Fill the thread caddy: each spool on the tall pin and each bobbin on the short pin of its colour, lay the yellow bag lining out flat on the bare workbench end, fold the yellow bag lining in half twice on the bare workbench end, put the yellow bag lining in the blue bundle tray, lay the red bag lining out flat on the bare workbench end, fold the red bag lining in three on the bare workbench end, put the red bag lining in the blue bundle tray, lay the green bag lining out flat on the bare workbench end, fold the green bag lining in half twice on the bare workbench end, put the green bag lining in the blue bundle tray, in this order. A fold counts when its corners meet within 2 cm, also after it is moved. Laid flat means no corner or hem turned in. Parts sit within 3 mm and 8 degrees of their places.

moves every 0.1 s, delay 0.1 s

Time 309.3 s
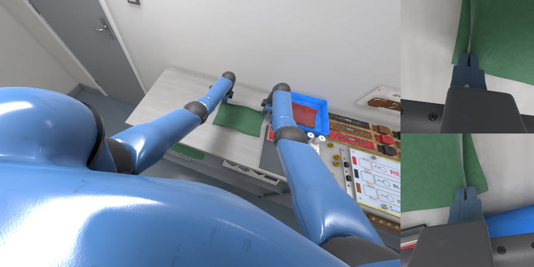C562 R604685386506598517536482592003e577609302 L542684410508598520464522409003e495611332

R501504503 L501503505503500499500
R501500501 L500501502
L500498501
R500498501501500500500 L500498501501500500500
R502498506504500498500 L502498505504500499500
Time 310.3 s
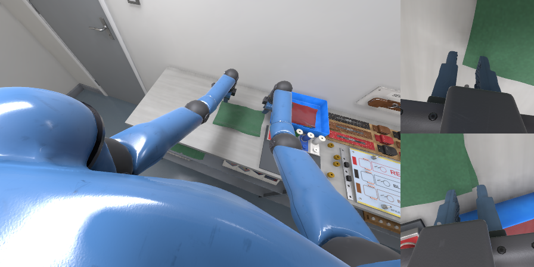C562 R603675384508598520536478591026e575618295 L547677409508598520464522409041e498609331

R485494467502500499500 L517500468495500502540
R484494466502500499500 L518501468495500502532
R480493459502500499500 L523502461494500503500
R476492451503500499500 L527502453493500503500
R471493445505500498540 L525507455493500502500
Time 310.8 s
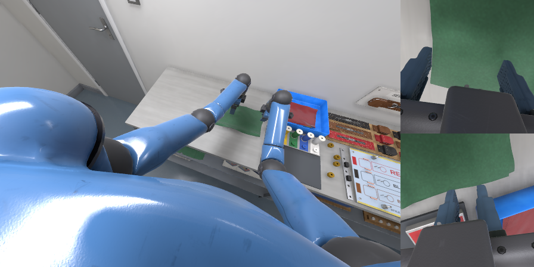C562 R593671363510596525535473589026e567639274 L558678388503600509464510407088e504614322

R466495441508500497540 L519516466495500502500
R461499440511500496540 L511522479497500501500
R458503443513500495540 L504521492
R457505444515500494538 L499515497499498500500
R457506445516500494500 L495507494498494500500
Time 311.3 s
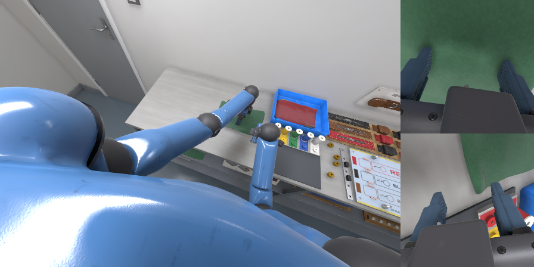C562 R572671332519587546532450581074e555653233 L564687378501600504465504407087e508612320

R458506447515500494500 L489505487498488500500
R460505450514500495500 L484504481498481501500
R468504459512499496500 L480504475498474501500
R477503472509499497500 L478504471499468500500
R486502484505500498500 L477503469500463500500
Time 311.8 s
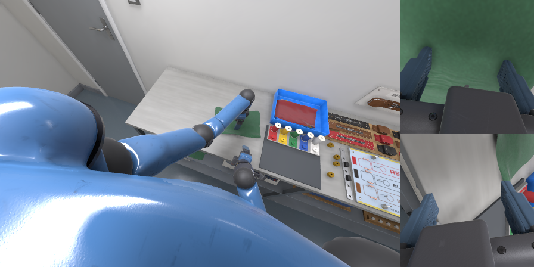C562 R552673308527570566526429565083e566647198 L554687366500600500511500401088e498628311

L478503470500461500500
R499501499 L482503474500460500500
L485503477500459501500
L489503481499460501500
L492503485499462500500
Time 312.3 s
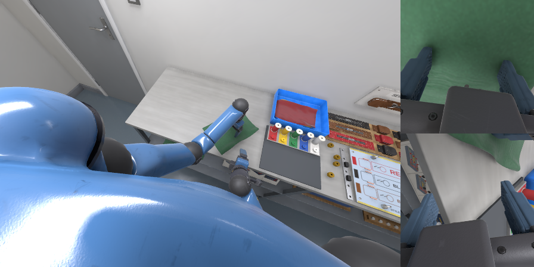C562 R551673307527570566526428565083e569647197 L547687354500600500571500430088e489639300

L495503490500466500500
L496503494500471501500
L497503497499478500500
L498503498500485500500
L499497499501492500500
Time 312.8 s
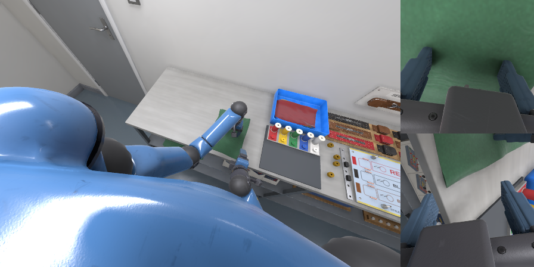C562 R551673307527570566526428565083e568647197 L545687351500600501596500471088e487641297

L499487499502497499500
L496478498504502500495
L491475493506509504500
L485480488508517507500
L480490485509523510500
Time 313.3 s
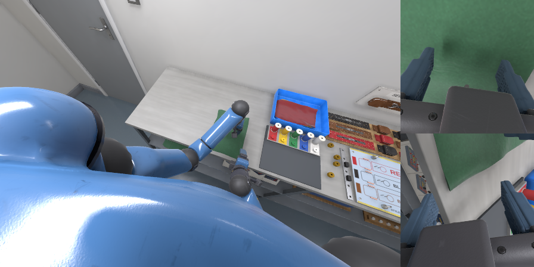C562 R551673307527570566526428565083e568647197 L542677348497599510591507460083e485643293

L476497483510526513500
L475498483509528514500
L475498483508529514500
L476499483508529513500
L477499483509530512500
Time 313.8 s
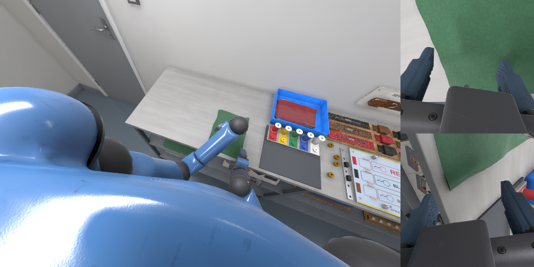C562 R551673307527570566526428565083e568647197 L528676339484593533554536424083e474650280

L478498484510530510500
L479497484511530507500
L480497483512530505500
L481497483513530503500
L482497484513528501500
